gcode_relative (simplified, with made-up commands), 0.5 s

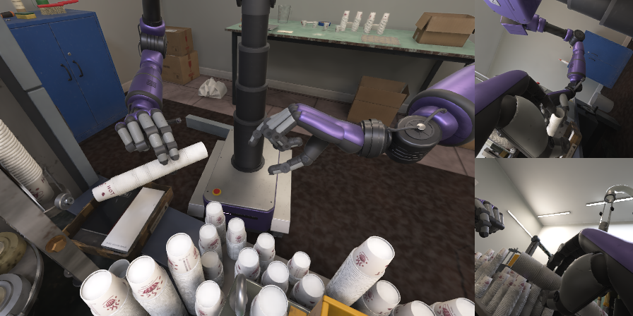R 567 -151 742, 68 64 -35, 31 18 93, 46, tips 27 45 217, 42 116 219, 11 118 219, -18 75 98, -38 73 89. L 494 115 756, 20 -72 -66, 43 67 -60, 44, tips 26 -33 218, 27 -131 219, 11 -76 130, -17 -70 116, -37 -68 104. Camera 977 127 1154, -74 -15 -66, -20 98 1

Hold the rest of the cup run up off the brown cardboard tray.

T1 G91 G1 X-58.6 Y32.0 Z11.0 A4.8 B-8.5 C16.5 S31.3
T2 G91 G1 X-37.9 Y-74.6 Z33.4 A-1.6 B17.0 C-6.6 S44.5
